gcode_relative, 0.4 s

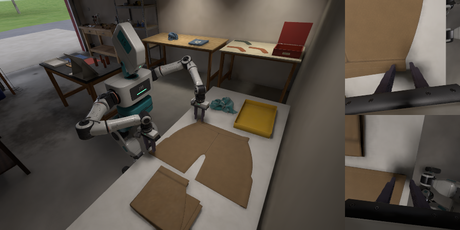R 399 -239 37, 0 0 -100, -100 1 0, 45. L 524 199 37, 0 0 -100, -100 2 0, 45. Base. Camera 973 -741 872, -48 63 -61, 82 57 -5

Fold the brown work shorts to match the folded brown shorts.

T1 G91 G1 X0.0 Y0.0 Z-7.7
T2 G91 G1 X0.1 Y-0.2 Z-8.3
